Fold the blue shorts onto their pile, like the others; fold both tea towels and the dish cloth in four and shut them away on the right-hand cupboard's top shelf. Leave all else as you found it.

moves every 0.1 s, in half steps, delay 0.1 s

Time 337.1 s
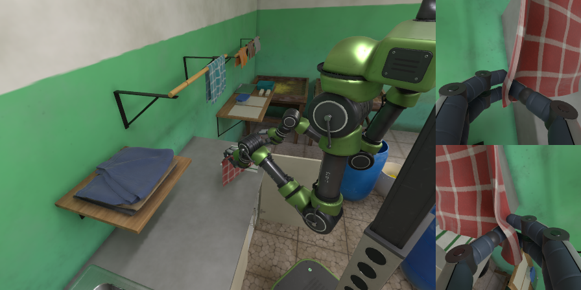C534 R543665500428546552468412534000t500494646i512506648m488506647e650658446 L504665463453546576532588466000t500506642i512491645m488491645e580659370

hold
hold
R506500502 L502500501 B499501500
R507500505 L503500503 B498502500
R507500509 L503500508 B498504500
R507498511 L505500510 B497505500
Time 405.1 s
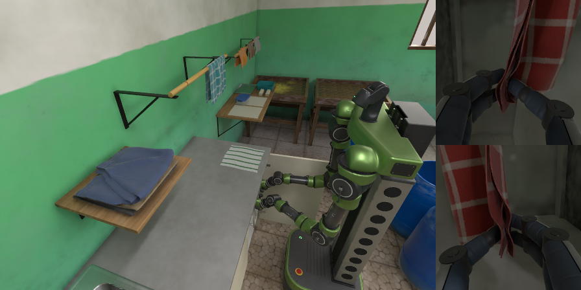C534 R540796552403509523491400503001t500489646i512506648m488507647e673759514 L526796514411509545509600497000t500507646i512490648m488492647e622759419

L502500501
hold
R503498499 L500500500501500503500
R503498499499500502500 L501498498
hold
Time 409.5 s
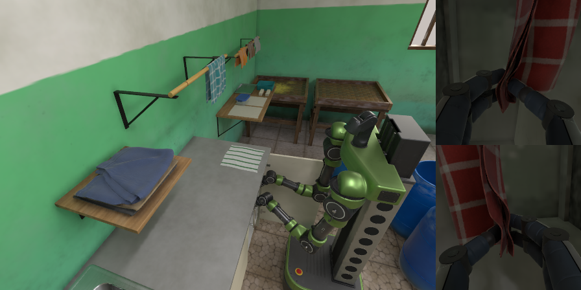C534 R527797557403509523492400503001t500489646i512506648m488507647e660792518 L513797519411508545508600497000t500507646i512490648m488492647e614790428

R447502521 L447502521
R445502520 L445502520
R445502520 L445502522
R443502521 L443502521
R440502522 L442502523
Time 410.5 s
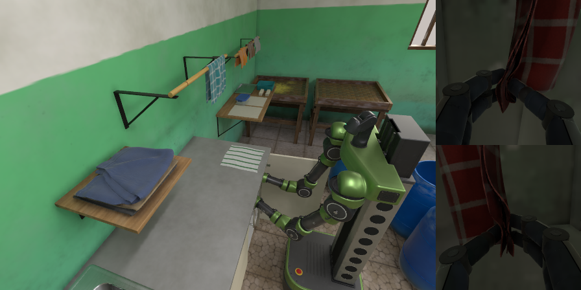C534 R501799567403508523492400503001t500489646i512506648m488507647e635787527 L487799529411508545508600497000t500507646i512490648m488492647e596782443

R438504523 L436504523
R436504523 L438504523
R436506523501500498500 L436508523
R438510522 L438512523499500497500
R445520520 L443522521
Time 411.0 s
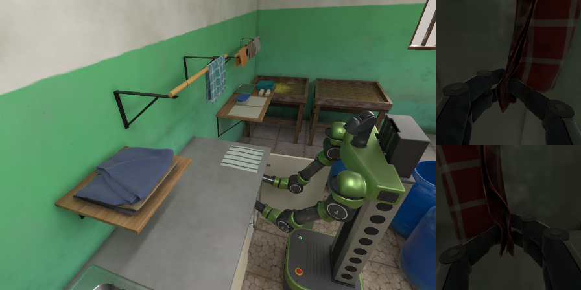C534 R487801572403509523492400503001t500489646i512506648m488507647e621781532 L473801534411508545508600497000t500507646i512490648m488492647e585773451

R456530515500500496500 L456530515498500495500
R483542506497502490500 L483540504497500490500
R508546497495502485500 L508544495495500485500
R528540489494500483500 L528540489494502481500
R533530487493500480500 L535530486493502480500
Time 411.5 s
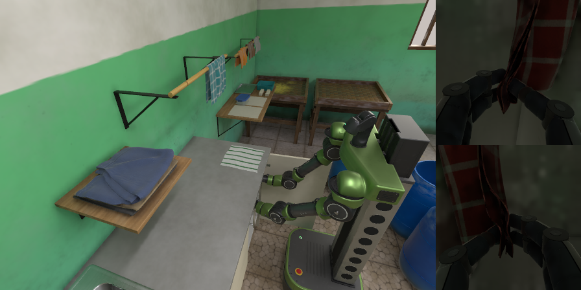C534 R479808575404514523487401504001t500489646i512506648m488507647e612775535 L465808537412513545513599495000t500507646i512490648m488492647e576764457

R533522487491500477500 L535522488491500477500
R533516487491500477500 L533518487491500477500
R530516488491500477500 L530516488491500477500
R530516488493500478500 L530514488493500478500
R528514489493500480500 L528514489493500480500
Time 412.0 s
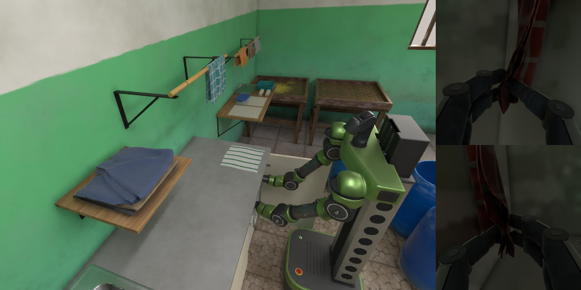C534 R486814572407530521471405510001t500489646i512506648m488507647e614777534 L472815535416530544529595489000t500507646i512490648m488492647e578767455

R528514489493500480500 L528514489493500480500
R527514491493500480500 L526514488493500480500
R527514491493500480500 L526514488493500480500
R525512490494500481500 L526514488492500482500
R526512488494500483500 L525514490494500483500
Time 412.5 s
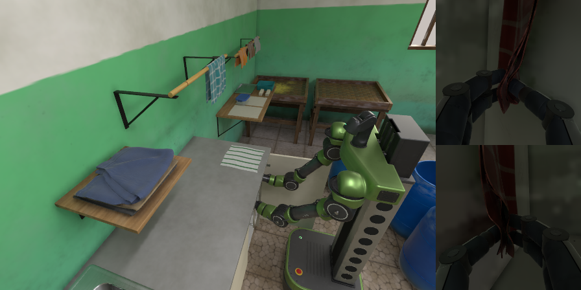C534 R492818570413545519457411516000t500489646i512506648m488507647e615777534 L478819532421545542543589484000t500507646i512490648m488492647e579768455

R526512488494500483500 L525512490494500483500
R525514490494500483500 L525512490494500483500
R523514491494500483500 L525512490494500483500
R523512491495500485500 L523512491495500485500
R523512491495500485500 L523512491495500485500
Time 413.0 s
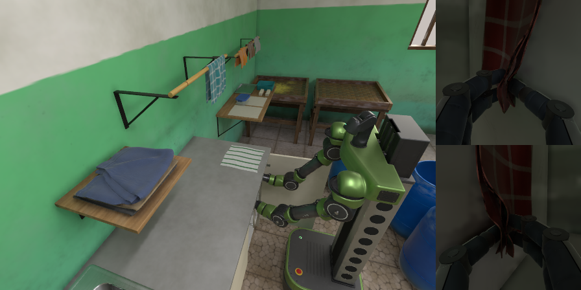C534 R497822568419556517447417519000t500489646i512506648m488507647e614777534 L483822531427556540553583480000t500507646i512490648m488492647e579768455

R521510491496500488500 L521510491496500488500
R513506494497500492500 L515506493497500490500
hold
hold
hold
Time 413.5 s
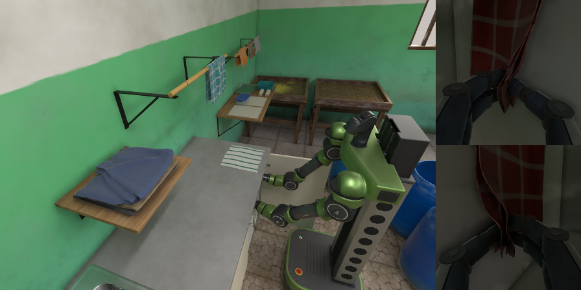C534 R501824567424564515440423522000t500489646i512506648m488507647e614777534 L487824529433564538560577478000t500507646i512490648m488492647e579768455

hold
R500496500t500525486i500480489m500481490 L498498499t500477487i500521490m500518491
Rt500518492i500488494m500488494 L498496499t500486492i500514493m500511494
R497492501t500502497i500503498m500502498 L496494500t500501498i500500498m500499499
R496490500t500500499i500504499m500504499 L496490500t500504500i500499499m500497500
R493488502t500490499i500513499m500513499 L495488502t500513500i500490499m500488500
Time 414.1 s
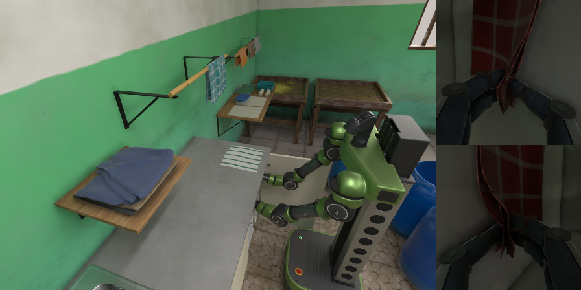C534 R501824567424564515440423522002t500489645i512508647m488508647e614776534 L487824529433564538561576478001t500509645i512490647m488491646e578767455

R493490502t500495500i500507499m500507500 L495488502t500508501i500495500m500493501
R493490502t500488500i500512500m500512500 L493488502t500513500i500489500m500488500
R496490500t500496500i500504500m500504500 L493488502t500504500i500496500m500497500
R496488500t500491500i500509500m500509500 L493490502t500509500i500491500m500491500
R496490500 L496490500t500505500m500494500
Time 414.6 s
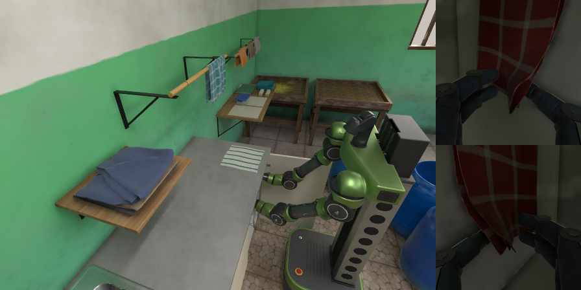C534 R499822568424564515440423522024t500478645i512520646m488520646e612775535 L485822530433564538561576478025t500522646i512480647m488480647e577766456

R496492500
R500496500
R510496497 L508496495
R521496495 L519498490
R528498494 L527498485
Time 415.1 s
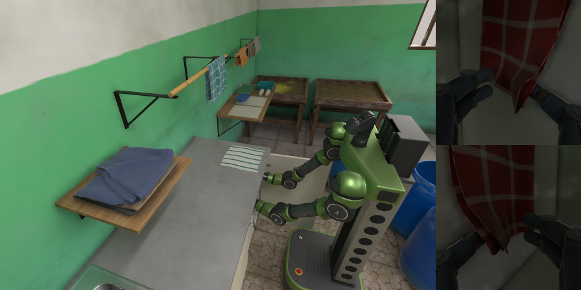C534 R499821568424564515440423522035t500473645i512525646m488526646e612775535 L485821530433564538561576478035t500527646i512475647m488474647e576765456

R533498493 L530498484
R537494493 L533494480
R542492490 L538492478
R547484490 L542486475
R550480487 L544480474501500503500
